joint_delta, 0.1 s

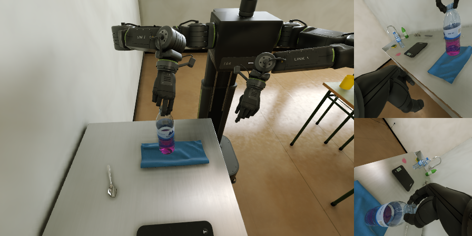R joints 107 84 -91 126 67 -81 38, 458 -366 1142, 0 -22 -98, 100 0 0, 19, tips 14 22 104, 21 52 105, 6 55 106, -9 35 47, -18 35 43. L joints 100 17 -102 123 54 -68 104, 404 -90 1053, -7 -21 -98, -95 30 0, 24, tips 12 -14 104, 12 -64 106, 5 -36 62, -8 -34 56, -18 -33 50. Torso joints 777. Camera 888 -363 1504, -73 6 -68, 7 100 1

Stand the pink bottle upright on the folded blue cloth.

R525489439535474510555485t501518494i498492497m499490496r500500500l500500500 L501500501500502500499499t500500500i500500500m500500500r500500500l500500499 T499
